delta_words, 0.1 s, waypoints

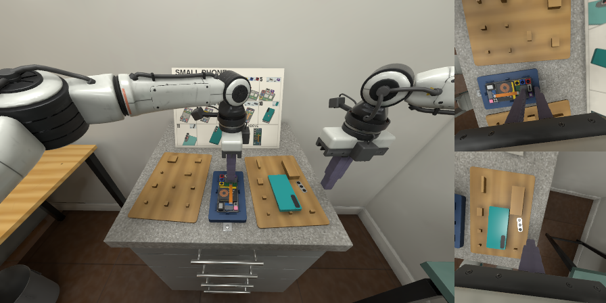R 272 351 282, 0 100 -1, 100 0 4, 0. L 12 378 348, 0 100 0, 2 0 100, 23. Base. Head 0 40. Camera 418, 0 64 77, 100 0 0

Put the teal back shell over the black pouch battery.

R left 3 open 1 L left 8 up 3 away 1 ccw 1 B500500500 E501500
